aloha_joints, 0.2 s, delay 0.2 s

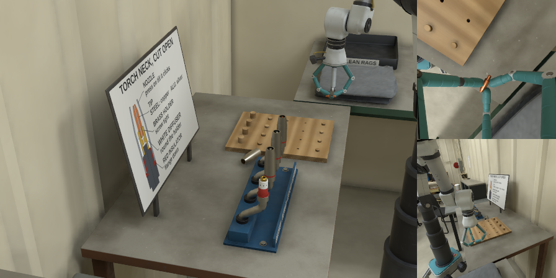R joints 38 125 -119 136 36 -24 155, 31 -535 55, 0 0 -100, -42 -91 1, 10, tips 0 -12 166, 9 6 166, -10 6 167. Torso joints 452. Base. Camera 831 1052 869, -20 -86 -48, -97 24 -2
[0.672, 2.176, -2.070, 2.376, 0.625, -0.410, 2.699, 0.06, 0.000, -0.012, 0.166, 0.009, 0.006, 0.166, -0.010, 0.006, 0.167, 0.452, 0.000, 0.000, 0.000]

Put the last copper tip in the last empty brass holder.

[0.357, 2.067, -1.606, 2.353, 0.840, -0.437, 2.338, 0.00, 0.000, -0.008, 0.165, 0.009, 0.003, 0.165, -0.008, 0.002, 0.165, 0.452, 0.000, 0.000, 0.000]
